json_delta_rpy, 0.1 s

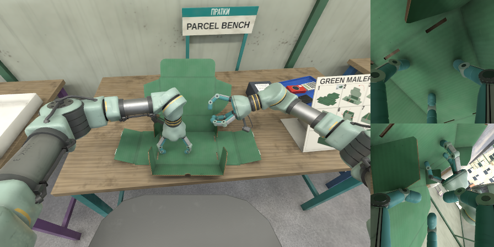R 553 -100 132, 1 91 -41, -40 38 83, 43, tips 0 -30 133, 26 14 133, -26 14 133. L 490 39 17, 0 -1 -100, 100 -1 0, 89, tips 0 52 146, 47 -27 145, -44 -27 146. Base. Head 0 48. Camera 102 -1 589, 67 0 -74, 0 -100 0

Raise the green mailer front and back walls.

{"right": {"position": {"x": -8.4, "y": -0.4, "z": -2.4}, "rotation": {"roll": -0.1, "pitch": -2.6, "yaw": 1.2}, "grip": 0.31}}
